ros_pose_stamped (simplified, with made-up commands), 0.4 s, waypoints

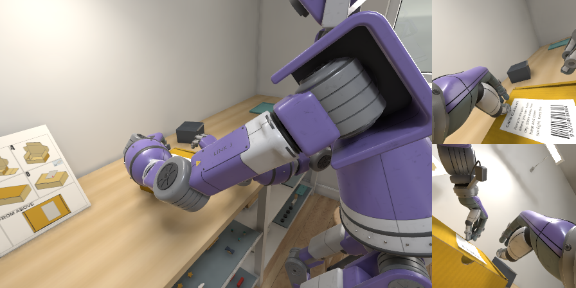R 489 -48 115, 81 -35 -46, 47 -6 88, 14, tips 15 32 125, 21 61 125, 4 61 125, -13 62 122. L 624 -23 85, 9 -48 -88, -54 71 -44, 8, tips 15 -35 124, 21 -58 125, 4 -58 125, -13 -59 121. Base. Camera 55 566 516, 44 -77 -45, -88 -48 -4
right_pose: {position: {x: 0.4893, y: -0.0480, z: 0.1149}, orientation: {x: 0.682, y: 0.515, z: 0.255, w: 0.452}}
right_gripper: {position: 0.0140}
right_thumb: {thumb_x: 0.0146, thumb_y: 0.0323, thumb_z: 0.1249}
right_index: {index_x: 0.0205, index_y: 0.0615, index_z: 0.1254}
right_middle: {middle_x: 0.0043, middle_y: 0.0611, middle_z: 0.1253}
right_ring: {ring_x: -0.0126, ring_y: 0.0622, ring_z: 0.1217}
left_pose: {position: {x: 0.6244, y: -0.0231, z: 0.0846}, orientation: {x: 0.286, y: -0.925, z: 0.248, w: 0.030}}
left_gripper: {position: 0.0081}
left_thumb: {thumb_x: 0.0146, thumb_y: -0.0352, thumb_z: 0.1242}
left_index: {index_x: 0.0208, index_y: -0.0584, index_z: 0.1254}
left_middle: {middle_x: 0.0042, middle_y: -0.0581, middle_z: 0.1253}
left_ring: {ring_x: -0.0126, ring_y: -0.0588, ring_z: 0.1214}
base: {forward: 0.0000, left: 0.0000, turn_left: 0.000}

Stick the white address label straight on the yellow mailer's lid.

right_pose: {position: {x: 0.4916, y: -0.0496, z: 0.1213}, orientation: {x: 0.692, y: 0.546, z: 0.252, w: 0.399}}
right_gripper: {position: 0.0246}
right_thumb: {thumb_x: 0.0146, thumb_y: 0.0248, thumb_z: 0.1249}
right_index: {index_x: 0.0205, index_y: 0.0690, index_z: 0.1254}
right_middle: {middle_x: 0.0043, middle_y: 0.0691, middle_z: 0.1253}
right_ring: {ring_x: -0.0126, ring_y: 0.0692, ring_z: 0.1217}
left_pose: {position: {x: 0.6250, y: -0.0217, z: 0.0784}, orientation: {x: 0.287, y: -0.926, z: 0.245, w: 0.029}}
left_gripper: {position: 0.0164}
left_thumb: {thumb_x: 0.0076, thumb_y: -0.0281, thumb_z: 0.1252}
left_index: {index_x: 0.0207, index_y: -0.0581, index_z: 0.1252}
left_middle: {middle_x: 0.0042, middle_y: -0.0579, middle_z: 0.1250}
left_ring: {ring_x: -0.0126, ring_y: -0.0587, ring_z: 0.1212}
